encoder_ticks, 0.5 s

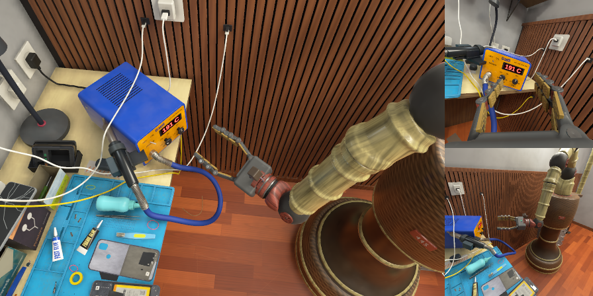R joints 34 34 80 52 46 -80 149, 454 -527 94, 18 -98 0, -92 -17 37, 77. Torso joints 262. Camera 718 -174 804, -34 -39 -86, -77 63 2
2440,2434,2962,2641,2571,1135,3744,77,262

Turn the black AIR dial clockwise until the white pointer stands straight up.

2436,2422,2966,2650,2574,1130,3745,132,262
